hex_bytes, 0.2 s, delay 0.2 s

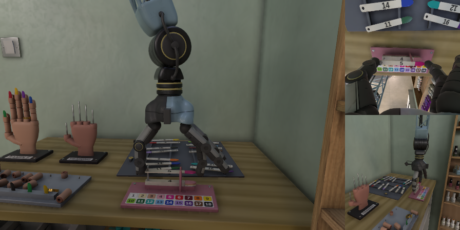R -4 215 477, 2 100 0, 100 -2 -8, 122, tips 0 -74 178, 30 127 155, 0 71 179, -30 125 156. Base. Camera 284, 0 18 98, 100 0 0

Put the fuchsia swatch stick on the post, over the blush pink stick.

8017FD8728008008004C5800800800800800800800800800800800800800800800
